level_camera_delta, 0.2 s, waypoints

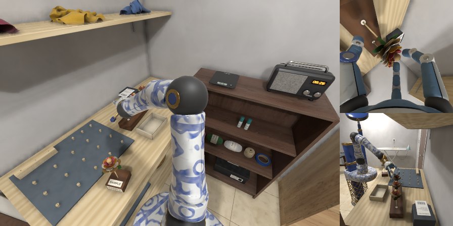R -262 472 640, -34 48 81, -28 -87 40, 70, tips 0 -82 146, 20 12 147, -20 12 147. Base. Camera 1503, 0 65 76, 100 0 0

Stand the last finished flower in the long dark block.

R505498490500500500499t500501500i499499500m500500500
